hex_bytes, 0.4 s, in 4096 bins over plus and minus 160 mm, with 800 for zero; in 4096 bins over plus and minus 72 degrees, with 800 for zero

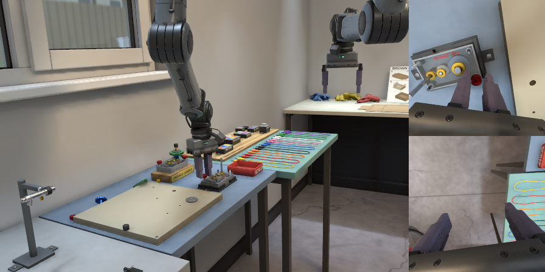R 453 140 1260, 0 100 0, -92 0 40, 94. L -23 388 1196, 0 100 -1, -84 0 -54, 24. Base. Camera 1239, -1 21 98, 100 6 0

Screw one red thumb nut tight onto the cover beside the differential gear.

8008008008008008000008017FB8038048084AEFFF800800800
